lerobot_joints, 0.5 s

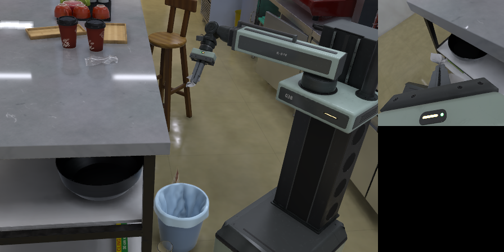R joints 78 8 43 -96 -97, 325 -453 1016, 64 25 -73, 36 -93 0, 3. Torso joints 703. Camera 1538 713 1787, -62 -60 -52, -73 68 8
{"j1.pos": 77.7, "j2.pos": 8.4, "j3.pos": 42.6, "j4.pos": -96.1, "j5.pos": -96.7, "grip.pos": 3, "t1.pos": 703.4}

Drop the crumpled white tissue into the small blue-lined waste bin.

{"j1.pos": 77.7, "j2.pos": 8.2, "j3.pos": 42.6, "j4.pos": -96.1, "j5.pos": -96.7, "grip.pos": 5, "t1.pos": 660.9}
